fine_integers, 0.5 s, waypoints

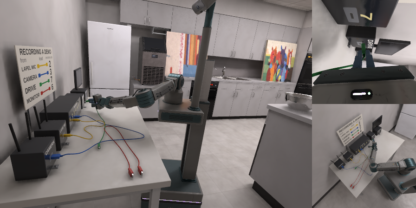R 712 -6 81, 85 -51 -14, 20 5 98, 10. Base. Camera 212 1207 470, -2 -96 -29, -100 -1 8
71174,-573,8111,14650,9744,6490,992,0,0,0

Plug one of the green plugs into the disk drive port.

72703,-4562,6611,14712,9733,6608,0,7,1,-4
